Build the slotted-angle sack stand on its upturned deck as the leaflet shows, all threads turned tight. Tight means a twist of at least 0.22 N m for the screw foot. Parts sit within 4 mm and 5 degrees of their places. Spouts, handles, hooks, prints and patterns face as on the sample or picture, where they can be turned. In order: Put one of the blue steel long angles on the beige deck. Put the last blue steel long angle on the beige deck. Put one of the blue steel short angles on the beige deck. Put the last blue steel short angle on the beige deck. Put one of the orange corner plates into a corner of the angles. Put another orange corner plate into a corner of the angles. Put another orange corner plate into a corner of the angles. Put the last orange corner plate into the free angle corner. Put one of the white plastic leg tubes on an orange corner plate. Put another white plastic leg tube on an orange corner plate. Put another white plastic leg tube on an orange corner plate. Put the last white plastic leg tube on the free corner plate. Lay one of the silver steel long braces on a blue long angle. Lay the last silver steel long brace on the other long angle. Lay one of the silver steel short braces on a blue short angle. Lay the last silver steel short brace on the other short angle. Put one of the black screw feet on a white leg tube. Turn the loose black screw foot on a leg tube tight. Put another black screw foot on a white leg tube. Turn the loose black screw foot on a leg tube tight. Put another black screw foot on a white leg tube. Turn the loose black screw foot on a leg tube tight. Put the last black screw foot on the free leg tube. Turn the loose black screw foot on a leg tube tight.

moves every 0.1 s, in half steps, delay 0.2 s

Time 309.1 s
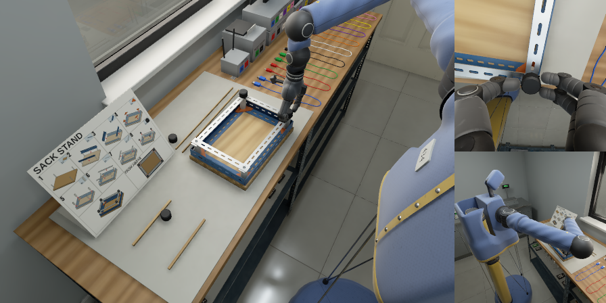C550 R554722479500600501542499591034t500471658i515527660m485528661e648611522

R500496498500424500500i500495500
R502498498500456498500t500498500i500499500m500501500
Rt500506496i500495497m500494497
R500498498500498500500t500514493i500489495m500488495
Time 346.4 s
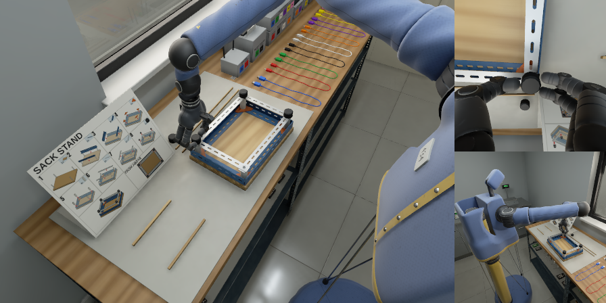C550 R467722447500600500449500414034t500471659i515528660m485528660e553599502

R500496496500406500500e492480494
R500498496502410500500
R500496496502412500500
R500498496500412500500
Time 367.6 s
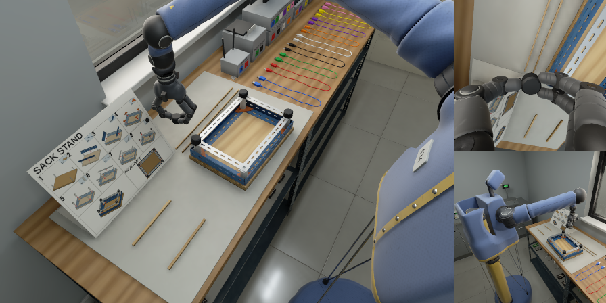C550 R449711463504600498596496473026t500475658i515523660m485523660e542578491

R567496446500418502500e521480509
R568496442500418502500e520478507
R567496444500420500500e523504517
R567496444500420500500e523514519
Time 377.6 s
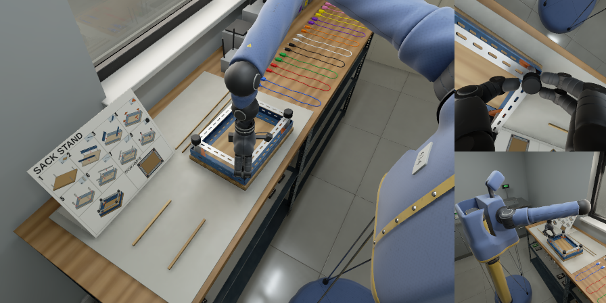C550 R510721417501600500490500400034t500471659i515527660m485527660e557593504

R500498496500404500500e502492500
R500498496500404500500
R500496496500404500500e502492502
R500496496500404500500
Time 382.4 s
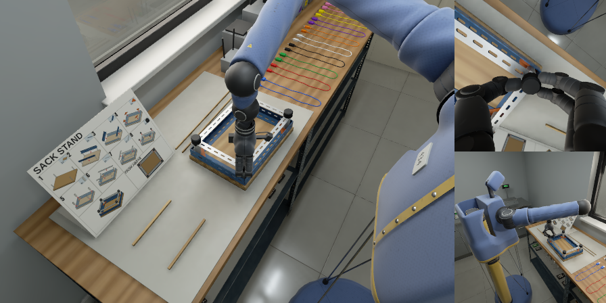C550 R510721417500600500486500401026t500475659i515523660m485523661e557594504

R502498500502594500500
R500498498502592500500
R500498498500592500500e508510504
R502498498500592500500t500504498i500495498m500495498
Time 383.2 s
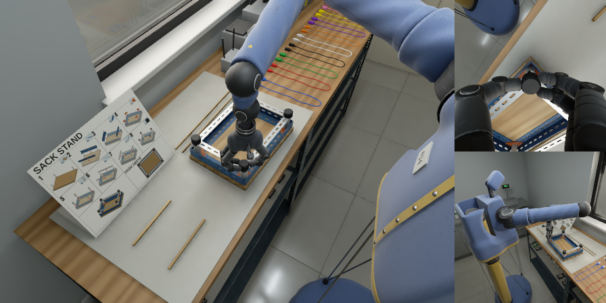C550 R510721417500600500400500498026t500474659i515523660m485522661e558598505

Rm500504500e502494500
hold
hold
R502498498500466500500
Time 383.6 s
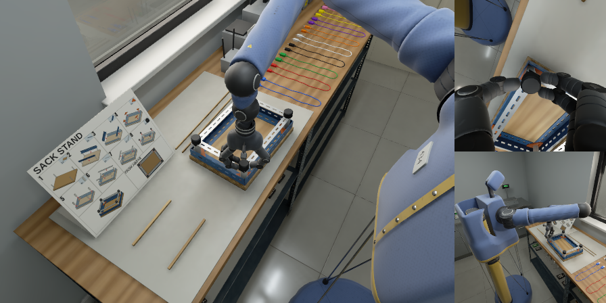C550 R510721417501600500401501515032t500471659i515526660m485526661e558598505

R502498498500432500500t500501500
R502498498500416500500m500500499e504492502
R500498498500408500500
R500496498500404500500
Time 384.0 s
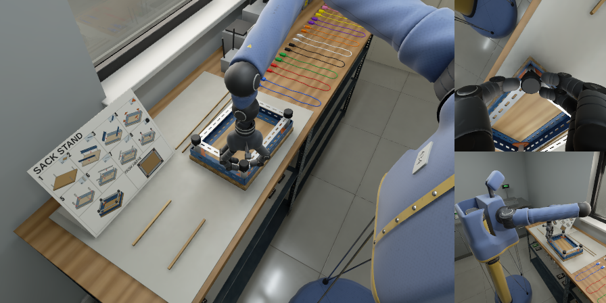C550 R510721417501600500400501490035t500470659i515528660m485528661e558598505

R500496498500404500500e504492502
R500496498500404502500
R500496498500404502500
R500498498500404500500e502490500
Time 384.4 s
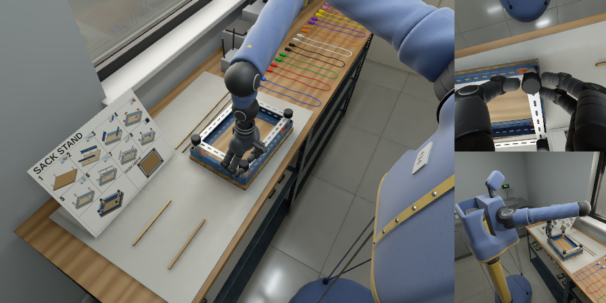C550 R510721417501600500431501427034t500471659i515528660m485527660e557595504

R500498498502404500500
R498498496502404500500
R500498496500404500500e502494500
R500498498500404500500
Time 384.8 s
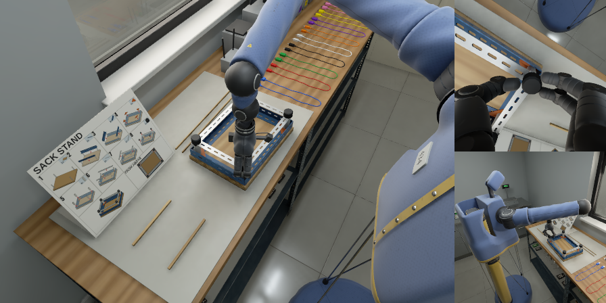C550 R510721417500600500497500400034t500471659i515528660m485527660e556593504

R500496498500404500500e502490500
R500496496500404500500
R500496496500404500500
R502498496500404500500e500492496
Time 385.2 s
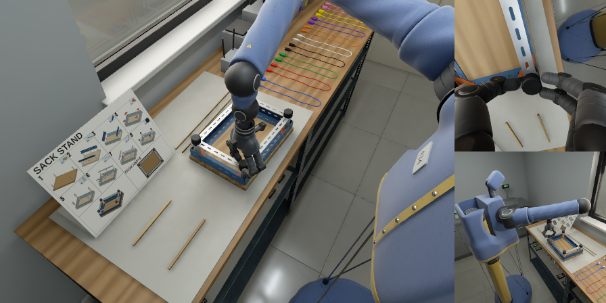C550 R509721417500600500565500424034t500471659i515528660m485527660e556591503

R500498496500404500500
R500498496500404500500
R502496496500404500500e500490498
R502498496500406500500
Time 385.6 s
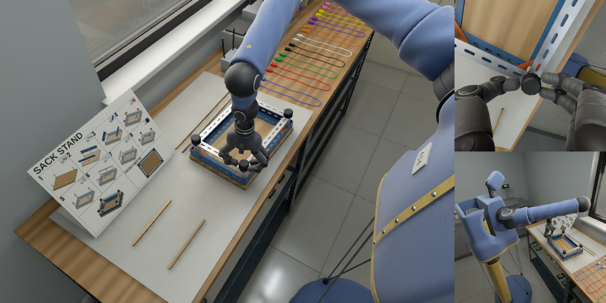C550 R509721417500600500599499487034t500471659i515528660m485527660e555589502

R502498496500404500500
R502498496500404500500e502490500
R502496496500404500500
R502496496500404500500
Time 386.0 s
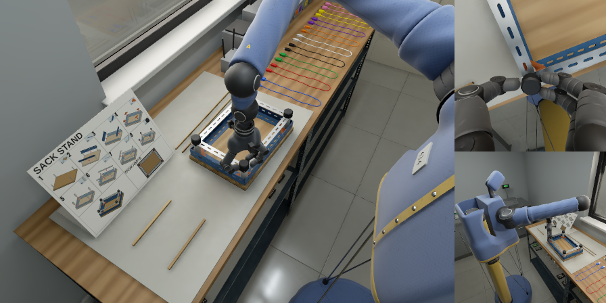C550 R509721417501600500583499556034t500471659i515528660m485527660e554587501

R502498498500404500500e502492500
R502498498500404500500
R502498496500404500500t500500499e502490500
R502498498500404500500
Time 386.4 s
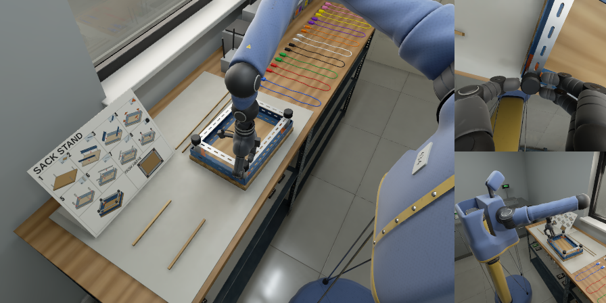C550 R510721417501600500524500597034t500471659i515528660m485527660e553584500

R502496498500408500500t500505499i500495499m500495500e504490500
R502496498500412500500t500505500i500495500
R500496498500432500500t500499500i500495500m500495500
R500498500500466500500t500498500i500495500m500495500
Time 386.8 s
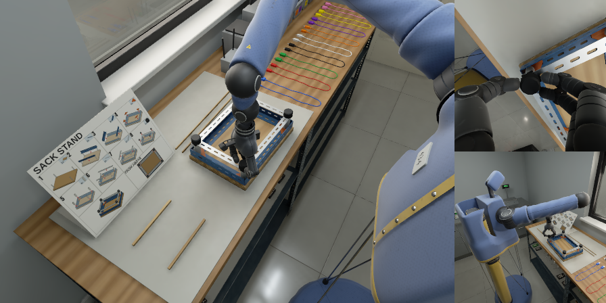C550 R510721417501600500454500589032t500472658i515527660m485526660e552581499

R502498498500506500500t500501499i500499499m500499499e506500504
R502498498500546500500t500505498i500499499m500499499e506504504
R502498496500572500500t500508497i500497498m500497498
R500498496500586500500t500508497i500496498m500496498
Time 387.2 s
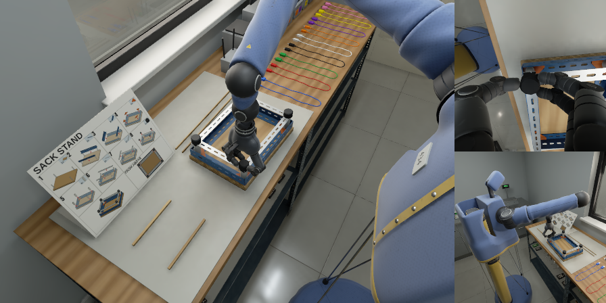C550 R510721417501600500431500573028t500471659i515522660m485522660e552580499

R498498498500592500500t500508497i500494498m500494498e508514508
R498498498500594500500
R498498498502594500500
R498498498500594500500e508512506
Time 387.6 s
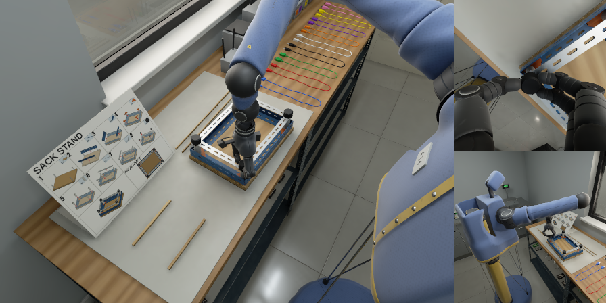C550 R510721417501600500486500599026t500474658i515522660m485522659e553583500

R498498498500594500500
R498498498500594500500
R498498500500594500500e510514509
R498498500500592502500
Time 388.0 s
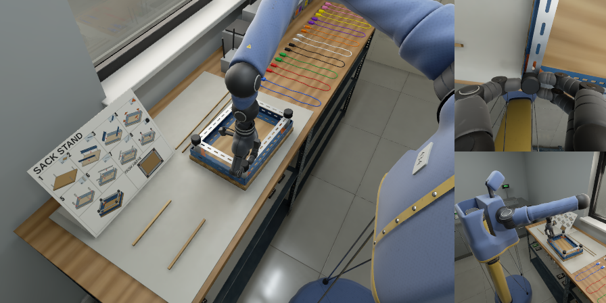C550 R510721417501600500554500584026t500474658i515522660m485522660e553585500

R498498500502592502500
R500498500500594500500e510512507
R500498500500594500500
R500498500500594500500
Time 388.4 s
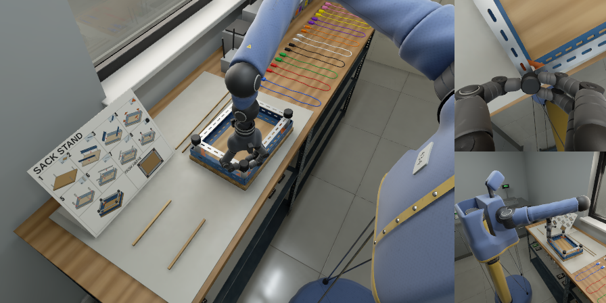C550 R510721417500600500596500529026t500474658i515522660m485522660e554588501

R500498500500594500500e510514509
R500498500500594502500
R500498500502594502500e510512509
R502498500502592500500
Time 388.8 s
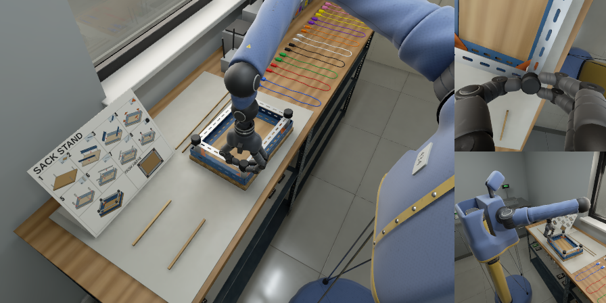C550 R509721417501600500591499459026t500474658i515523660m485523660e555590502

R502498500500592500500e510510507
R502498500500594500500
R502498500502594500500
R502498500502594500500e506508504
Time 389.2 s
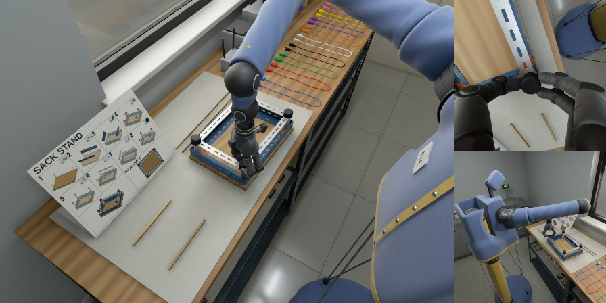C550 R509721417501600500550500414026t500474658i515523660m485523660e556592503

R502498498502594500500
R502498498502592500500
R502498498502592500500e508514506
R502498498502594500500
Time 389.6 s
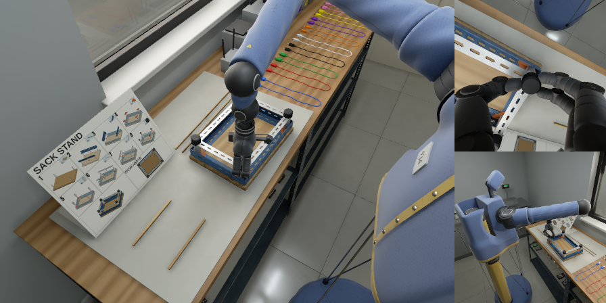C550 R510721417501600500481500402026t500475658i515523660m485523660e556594504

R502498498502594500500e506510504
R502498498500594500500
R502498498500594500500t500506498i500493497e508510504
R502498498502590500500t500503499i500497499m500497499
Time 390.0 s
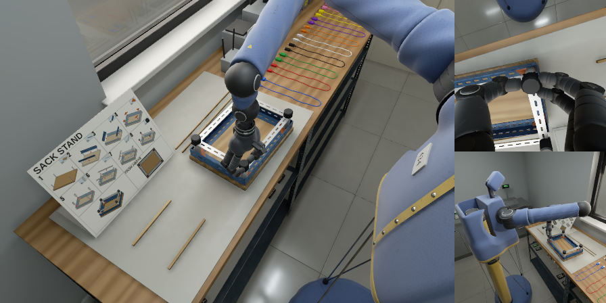C550 R510721417501600500422501438026t500475658i515523660m485523660e557597504

R500498498502586500500t500499500i500501500m500501500e502508502
R500498498500564500500t500498500i500502500m500502500
R502498498500528500500t500497500i500503500m500503500
Ri500503500m500504500
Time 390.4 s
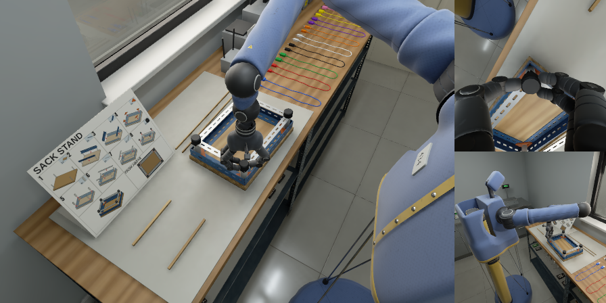C550 R510721417500600500400500510027t500474659i515523660m485523660e557598505

R500498496i500503500m500503500
hold
hold
R502496498500466500500
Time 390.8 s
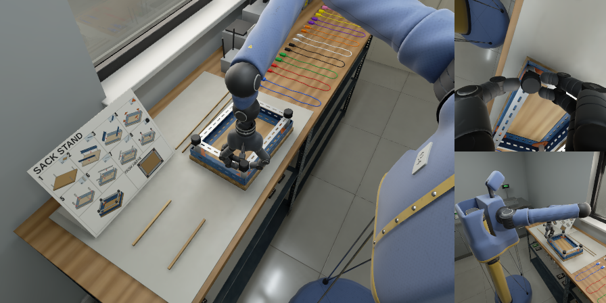C550 R510722417500600500403500522033t500471659i515527661m485527660e558599505

R502496498500432500500e504496500
R500498498500416500500
R500498498500408500500e502490500
R500498498500406500500
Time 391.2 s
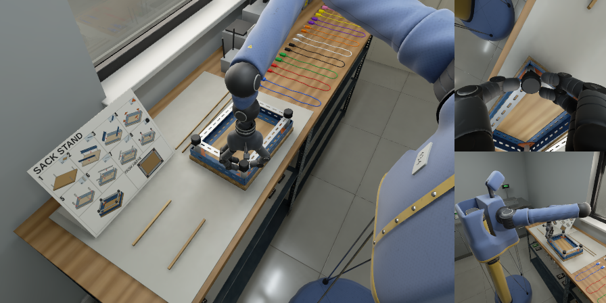C550 R510722417500600500400500497034t500471659i515528661m485527660e558598505

R500498498500406500500
R500498498500404500500e502496498
R500496498500404500500
R500496498500406500500e502488500
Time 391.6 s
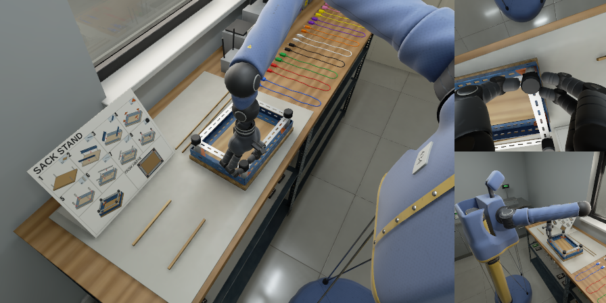C550 R510722417500600500426500433034t500471659i515528661m485527660e557596504

R500496498500406500500
R500498496500404500500
R500500496500404500500e500494498
R500498498500406500500
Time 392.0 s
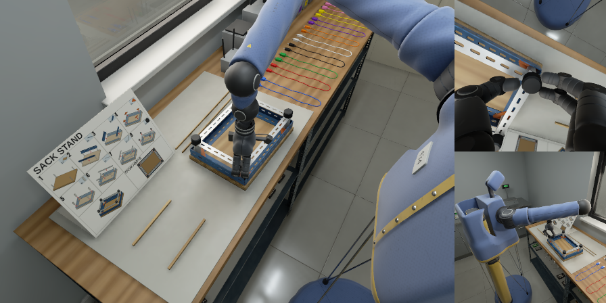C550 R509721417500600500489500401034t500471659i515528661m485527660e557593504

R500496498500406500500
R500496496500406500500e500490500
R500496496500406500500
R500496494500406502500
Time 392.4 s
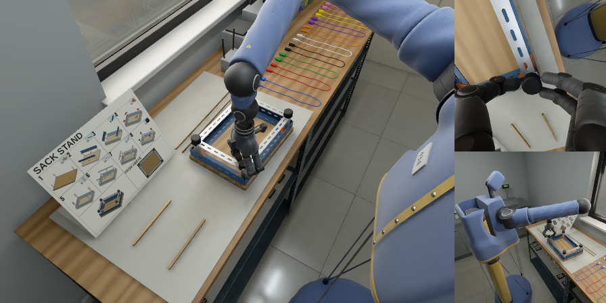C550 R509722417501600500558499418034t500471659i515528661m485527660e556592503

R502500496500404500500e502494500
R502498498500404500500
R500496496500406500500e500490498
R500496496500406500500
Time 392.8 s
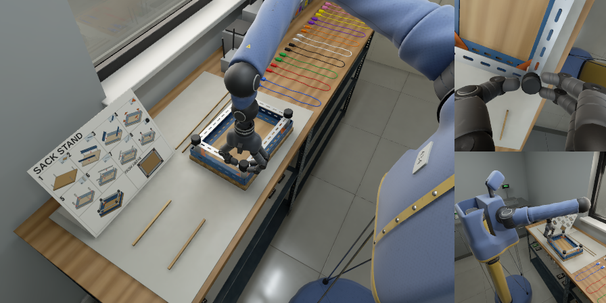C550 R509722417501600500597499477034t500471659i515528661m485527660e555590502

R502498496500406500500e500490498
R502498496500404500500
R502496496500404500500
R502496496500406500500e502490500
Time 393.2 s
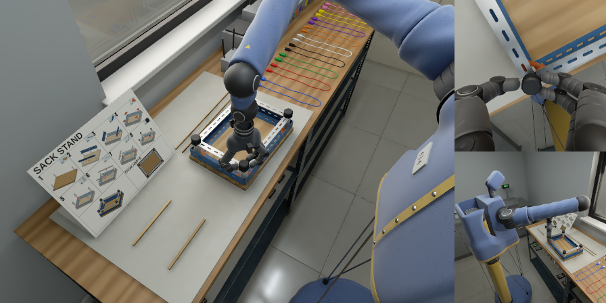C550 R509722417501600500589499547034t500471659i515528661m485527660e554587501

R502498496500406500500
R502498496500404500500e502490500
R502498498500406500500
R502496498500406500500e504490502
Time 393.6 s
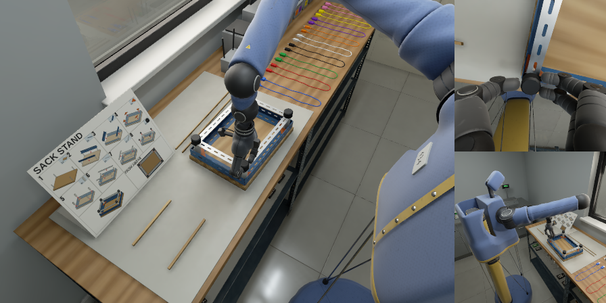C550 R509722417501600500535500594034t500471659i515528661m485527660e553584500

R502496498500406500500
R502498498500406500500t500507500i500494500m500495500e504490502
R502498498500410500500
R500496498500424500500t500501500i500494500m500495500
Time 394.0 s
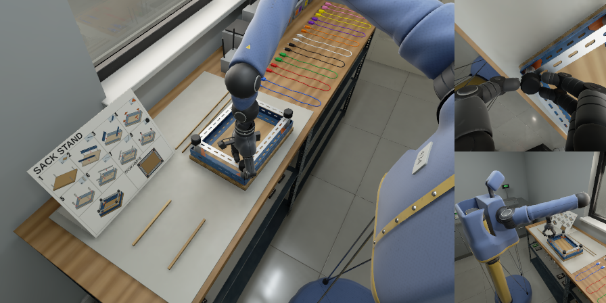C550 R510721417501600500473500596034t500471659i515528661m485527660e552582499

R500498500500458500500i500498500m500499500
R500498500500498500500t500502498i500498499m500498499e506500504
R502498498500538500500t500506497i500497498m500497498e506504504
R502498496500568500500t500509496i500495497m500495497
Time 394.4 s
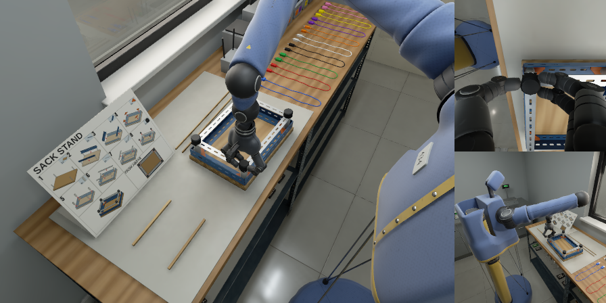C550 R510721417500600500422500563029t500472660i515523661m485523661e552580498

R500498496500586500500e508514508
R500498498500592500500t500508496i500494497m500494498
R500496498500594500500i500494498
R500496498500594500500t500508497e510512509
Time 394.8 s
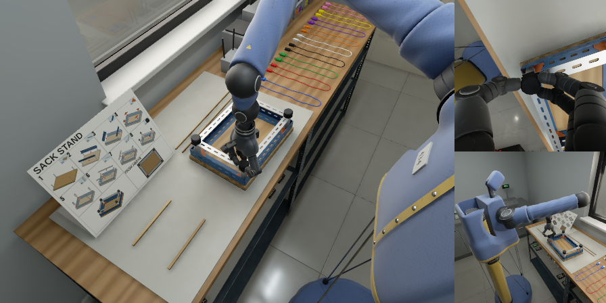C550 R510722417501600500456500590026t500474659i515522660m485523660e552582499

R500498498500594500500
R498498498500592500500
R498498498500592500500e508512506
R498498498500594500500
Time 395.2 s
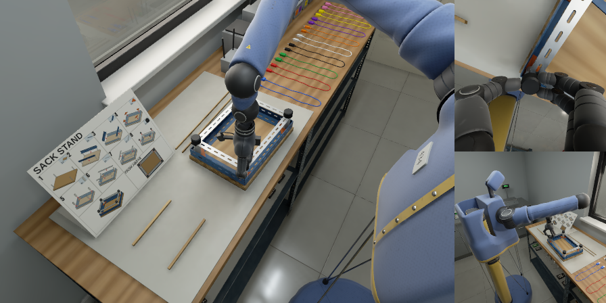C550 R510722417501600500517500598026t500474659i515522660m485523660e553584500

R498498498500594500500
R500498498500594502500e510514507
R500498498502594502500
R500498498500592500500
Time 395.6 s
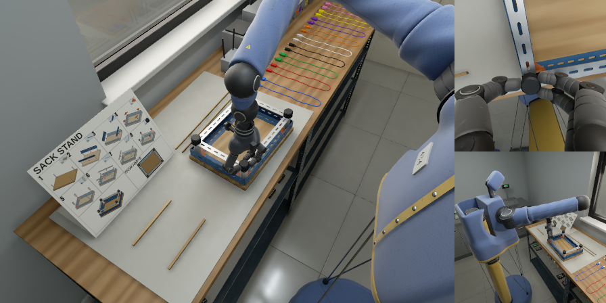C550 R509722417501600500583499556026t500474659i515522660m485523660e554587501

R500498498500592500500e510514509
R500498500500594500500
R500498500500594502500e512512509
R500498500502594502500
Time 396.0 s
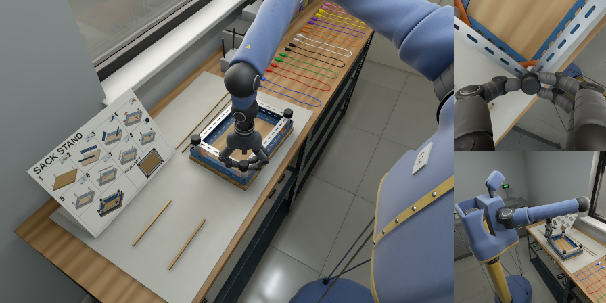C550 R509722417501600500599499489026t500474659i515523660m485523660e555589502

R500498498502594500500
R500498498500594500500e510512507
R500498498500592502500
R500498498502592502500e508510506
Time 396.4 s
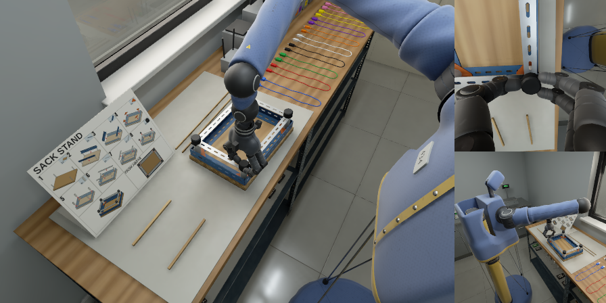C550 R509722417501600500568499427026t500475659i515523661m485523660e555592503

R500498498502594500500
R500498498502594500500e506508506
R500498498500594500500
R500498498500594500500
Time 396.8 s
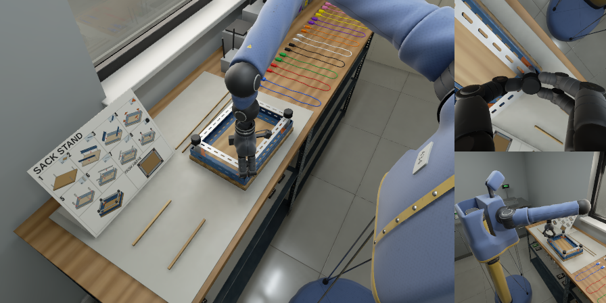C550 R510722417501600500504500400026t500475659i515523661m485523660e556594503

R500498498502592500500e506508506
R500498498502592500500
R500498498502594500500
R500498498500594500500e508510504
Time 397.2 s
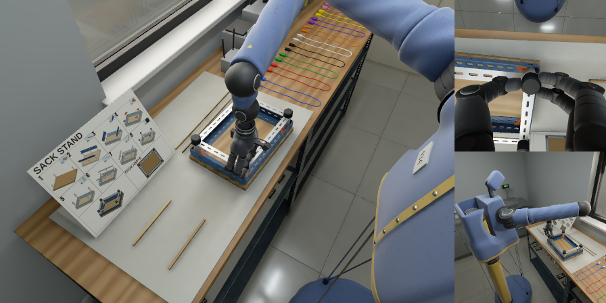C550 R510722417500600500438500422026t500475659i515523661m485523660e557596504

R500498498500592500500t500504498i500496498m500496498
R500498498500588500500t500501500i500499500m500499500
R500498498500570500500t500499500i500502500m500502500e508508504
R500498498500534498500t500498500i500503500m500503500
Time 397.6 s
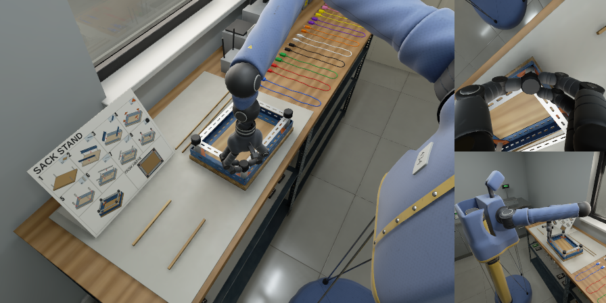C550 R510722417500600500402500481026t500474659i515523660m485523660e557598505

Rt500497500i500504500m500505500
R500496496500500500500
R502498496t500498500m500502500
hold
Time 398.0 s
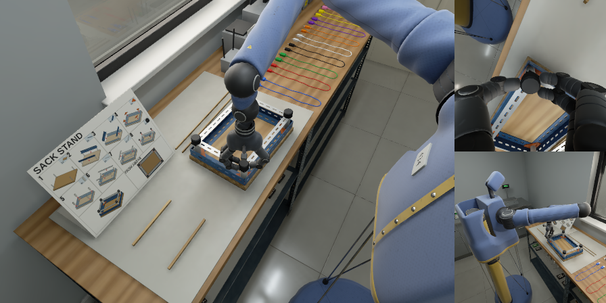C550 R510722417501600500401501513032t500471659i515525661m485525660e557598505

Rt500500499i500501500
R502498498500496500500
R502498498500470500500t500501500
R502496498500438500500
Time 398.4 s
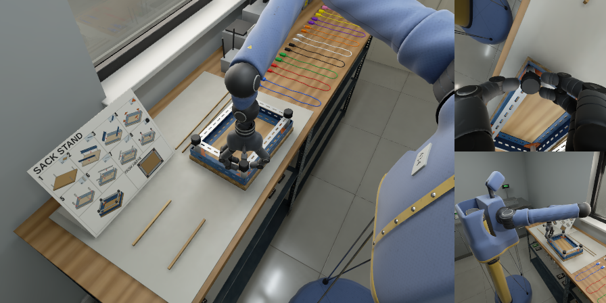C550 R510722417501600500401501512035t500470659i515527661m485527660e557599505

R500496498500418500500i500500499e500494498
R500498498500410500500
R500498498500406500500e502492500
R502498498500406500500
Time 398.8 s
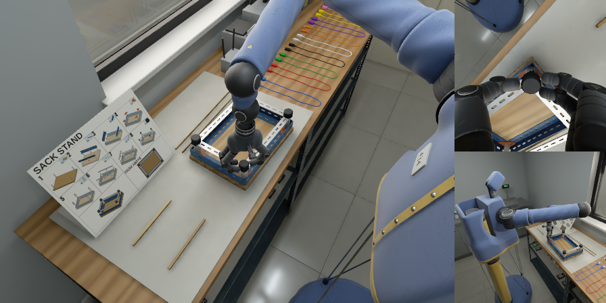C550 R510722417501600500404501473035t500471659i515528660m485527660e557598505

R500496498500406502500e502492498
R500496498500406500500
R500496498500406500500e500490498
R500498498500406500500
